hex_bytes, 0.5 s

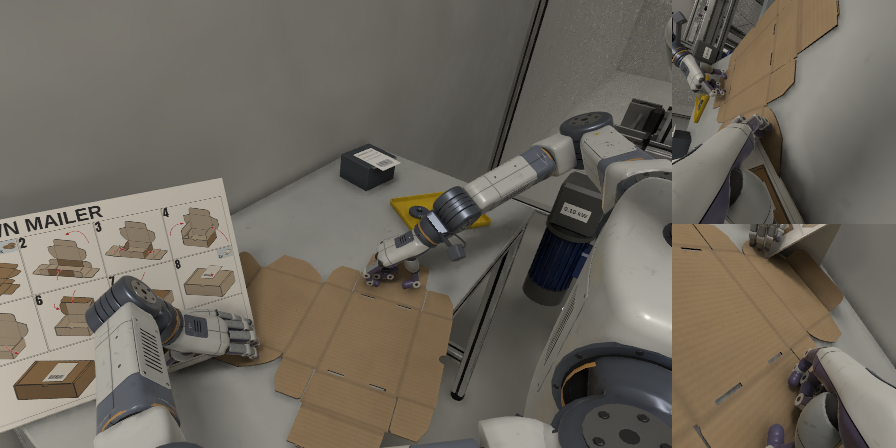R 161 676 737, -1 100 0, -100 -1 -3, 29, tips 18 16 107, 16 78 107, 6 43 74, -10 41 66, -22 39 59. L -181 667 517, -16 95 28, -95 -7 -31, 96, tips 15 36 106, 21 -130 107, 4 -130 108, -13 -131 104, -31 -125 83. Base. Camera 675, 4 57 82, 100 -7 0

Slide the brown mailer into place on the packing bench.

7DD81C8037FA8137F6AD77E48037FF800800800800800800800800800800800800800800800800800800000800800800800800800800800800800800800800800800800800800
